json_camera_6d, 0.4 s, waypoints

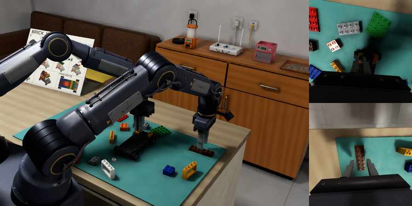R 182 152 1257, -5 90 43, -48 36 -80, 38. L -62 99 1317, -4 90 43, 86 25 -44, 9. Base. Camera 719, 5 -90 -43
{"right": {"position": [0.182, 0.152, 1.257], "rotation": [0.875, 0.247, -0.416, -0.482, 0.360, -0.799], "gripper": 0.038}, "left": {"position": [-0.062, 0.099, 1.317], "rotation": [0.503, -0.354, 0.788, 0.863, 0.250, -0.438], "gripper": 0.009}, "base": [0.000, 0.000, 0.000]}

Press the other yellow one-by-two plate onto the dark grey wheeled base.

{"right": {"position": [0.182, 0.168, 1.265], "rotation": [0.875, 0.247, -0.416, -0.482, 0.360, -0.799], "gripper": 0.038}, "left": {"position": [-0.062, 0.099, 1.316], "rotation": [0.503, -0.353, 0.789, 0.863, 0.251, -0.438], "gripper": 0.024}, "base": [0.000, 0.000, 0.000]}
